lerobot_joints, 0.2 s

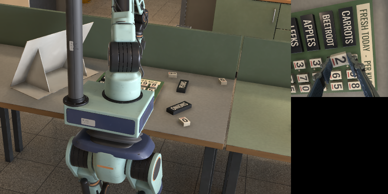R joints -23 34 -17 109 23 44 73, 467 103 88, -8 9 -99, 99 14 -7, 43. Torso joints 384. Base. Camera -1236 -390 850, 87 21 -45, 26 -96 6
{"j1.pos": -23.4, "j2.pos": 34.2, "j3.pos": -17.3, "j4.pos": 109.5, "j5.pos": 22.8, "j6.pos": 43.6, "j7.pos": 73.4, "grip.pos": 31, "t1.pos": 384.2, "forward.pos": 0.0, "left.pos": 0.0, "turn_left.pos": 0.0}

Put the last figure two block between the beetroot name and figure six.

{"j1.pos": -22.3, "j2.pos": 32.7, "j3.pos": -17.8, "j4.pos": 115.4, "j5.pos": 25.7, "j6.pos": 39.7, "j7.pos": 74.8, "grip.pos": 24, "t1.pos": 384.1, "forward.pos": 0.0, "left.pos": 0.0, "turn_left.pos": 0.0}
